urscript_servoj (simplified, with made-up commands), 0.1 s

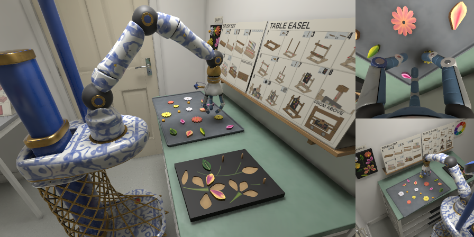R joints -13 37 -8 90 6 54 -15, 566 67 74, 0 0 -100, 95 32 0, 35, tips 0 -26 146, 22 13 147, -22 13 146. Torso joints 528. Base. Camera 260 -673 470, 14 86 -49, 98 -20 -6
servoj([-0.2354, 0.6399, -0.1473, 1.5718, 0.1070, 0.9402, -0.2680])
rq_move(192)
set_thumb([0.000, -0.026, 0.146])
set_index([0.022, 0.013, 0.147])
set_middle([-0.022, 0.013, 0.146])
set_torso([0.528])
set_base([0.000, 0.000, 0.0000])

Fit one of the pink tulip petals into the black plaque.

servoj([-0.3176, 0.7127, -0.1325, 1.4357, 0.1103, 0.9961, -0.1580])
rq_move(191)
